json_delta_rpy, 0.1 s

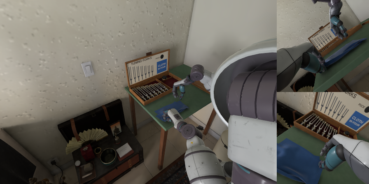R 531 -144 64, -17 13 -98, 98 -2 -17, 21, tips 21 37 154, 30 78 155, 6 78 155. L 442 53 26, 58 -4 -81, -80 16 -58, 0, tips 21 -51 154, 29 -68 156, 6 -63 155. Base. Camera 23 537 748, 67 -41 -61, -56 -83 -5

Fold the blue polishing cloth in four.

{"left": {"thumb": {"thumb_x": 0.0, "thumb_y": 3.0, "thumb_z": 1.4}, "index": {"index_x": 0.6, "index_y": -2.0, "index_z": 0.8}, "middle": {"middle_x": -0.6, "middle_y": -1.9, "middle_z": 0.4}}}
